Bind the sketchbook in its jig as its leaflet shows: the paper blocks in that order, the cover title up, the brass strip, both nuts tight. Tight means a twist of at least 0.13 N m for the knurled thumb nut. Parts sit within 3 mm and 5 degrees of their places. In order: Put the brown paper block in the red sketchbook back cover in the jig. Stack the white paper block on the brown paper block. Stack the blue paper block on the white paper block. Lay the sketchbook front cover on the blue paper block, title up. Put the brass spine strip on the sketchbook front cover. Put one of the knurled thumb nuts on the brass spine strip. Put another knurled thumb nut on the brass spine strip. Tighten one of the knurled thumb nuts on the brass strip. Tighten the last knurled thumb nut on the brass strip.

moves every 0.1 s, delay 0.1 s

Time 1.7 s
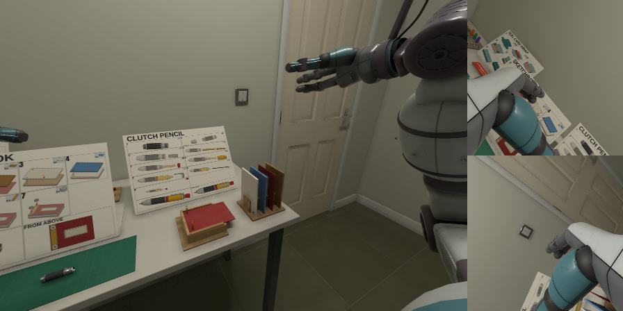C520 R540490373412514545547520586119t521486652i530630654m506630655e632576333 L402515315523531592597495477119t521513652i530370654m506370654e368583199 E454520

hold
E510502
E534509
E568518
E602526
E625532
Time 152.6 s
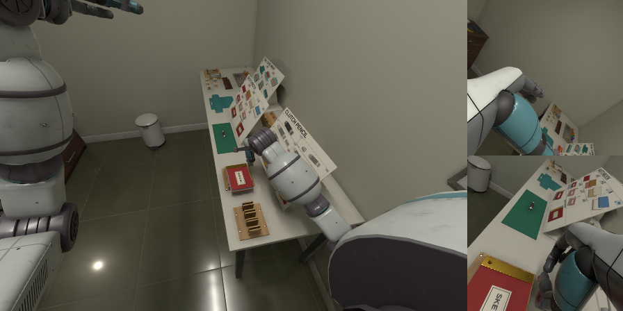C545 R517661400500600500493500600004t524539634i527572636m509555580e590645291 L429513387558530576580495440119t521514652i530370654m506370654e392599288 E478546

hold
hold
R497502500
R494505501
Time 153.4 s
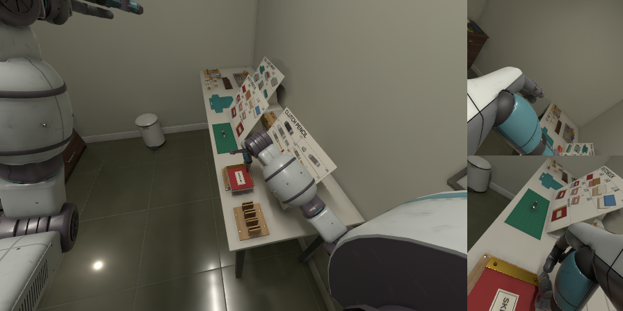C545 R514664400500600500493500600004t524539634i527572636m509555580e588645291 L429513387558530576580495440119t521514652i530370654m506370654e391599288 E478546

R500508500
R501506500
R500505500
R500504500
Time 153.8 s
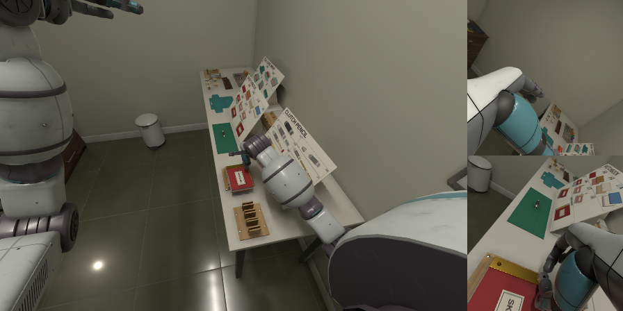C545 R513667401499600500493500600004t524539634i527572636m509555580e587646291 L429513387558530576580495440119t521514652i530370654m506370654e391599288 E478546

hold
R500504500
hold
Rt501505499i501495497m500501499
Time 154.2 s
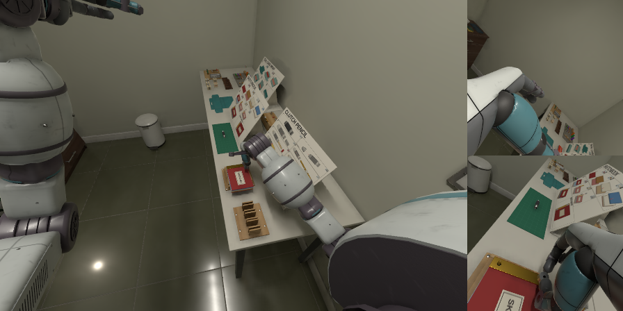C545 R513668401499600500493500600005t525538633i527572635m509556579e587646291 L429513387558530575580495440119t521514652i530370654m506370654e391600288 E478546

hold
Rt500503500i500497499
Rt500500499i500500501m500499501
Rt500499500
Ri500501500
Rt500498500i500502500
hold
Rt500493501i499506500
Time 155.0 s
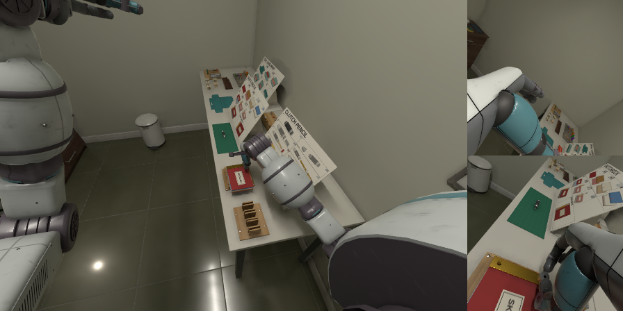C545 R513668401499600500493500600006t524537633i527572635m509555580e587646290 L429513387558530575580495440119t521514652i530370654m506370654e391599288 E478546

Rt500491501i498513500m500499506
Rt500492500i498513500m500499509
Rt500497500i499507500m500499509
Rt500501500m500500507
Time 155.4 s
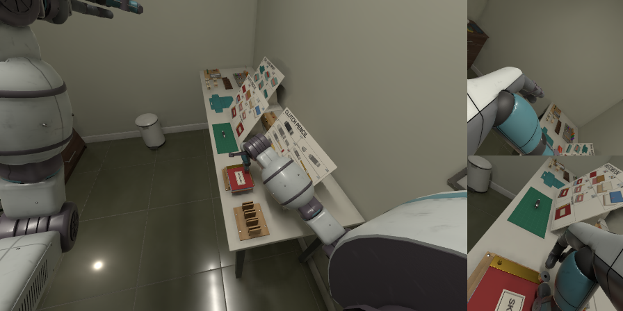C545 R513668401499600500493500600020t524529634i526584635m509554585e587646290 L429513387558530576580495440119t521514652i530370654m506370654e391599288 E478546

Rt500503500
Rm500501503
hold
Rt500501500
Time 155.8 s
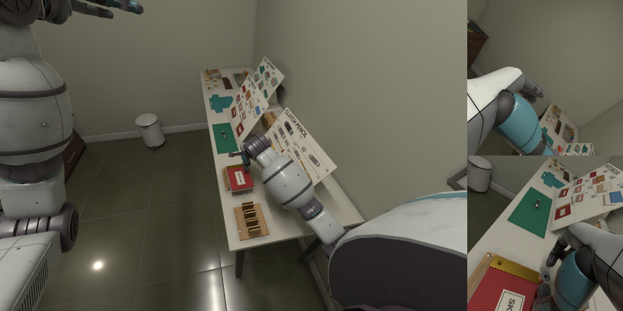C545 R513668401499600500493500600019t524531633i526585635m509554592e587646290 L429513387558530576580495440119t521514652i530370654m506370654e391599288 E478546

hold
R500498500
R500494500
R501486500500500499500
R504478499500499499500
R510470498501498497500
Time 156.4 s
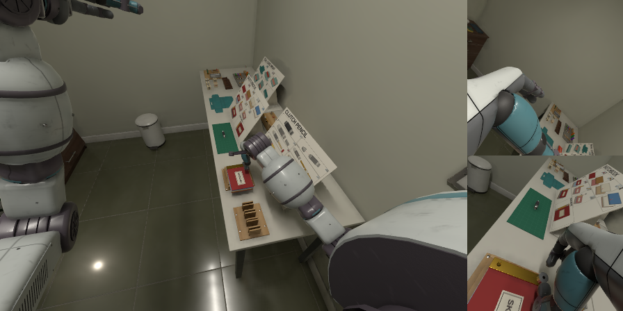C545 R513666401499600500493500600018t524531633i526585635m509555592e587646291 L429513387558530576580495440119t521514652i530370654m506370654e391599288 E478546

R517463496501496496500
R522458494501496495500e523484512
R526456494501495494500
R529457494502495495500
